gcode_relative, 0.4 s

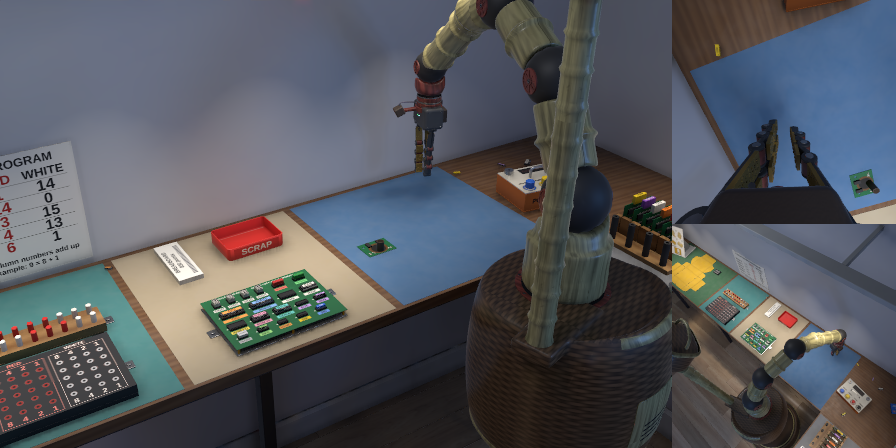R 616 -321 100, 0 2 -100, -85 53 1, 19. Base. Camera -520 1213 990, 60 -63 -49, -73 -69 -1

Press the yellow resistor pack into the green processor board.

G91 G1 X15.4 Y-106.1 Z-2.4 A-0.3 B0.3 C-1.8 S19.3
